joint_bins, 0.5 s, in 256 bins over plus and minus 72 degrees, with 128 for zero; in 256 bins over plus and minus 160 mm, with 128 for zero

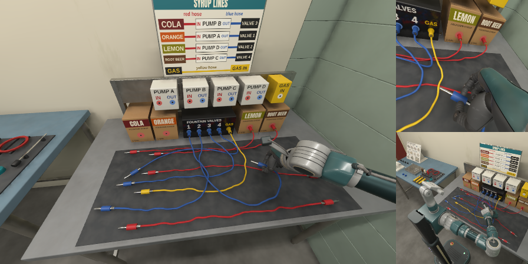R joints 37 89 -49 131 50 -63 90, 444 -304 86, 8 26 -96, 84 -53 -8, 4, tips 18 32 107, 18 58 110, 6 45 63, -10 43 56, -22 41 51. Torso joints 596. Base. Head -6 41. Camera 135 -12 565, 75 -8 -66, -10 -99 0

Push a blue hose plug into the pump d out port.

128 128 128 128 128 128 128 0 128 128 128 128 128 128 128 128 128 128 128 128 128 128 128 128 132 88 128 128 128
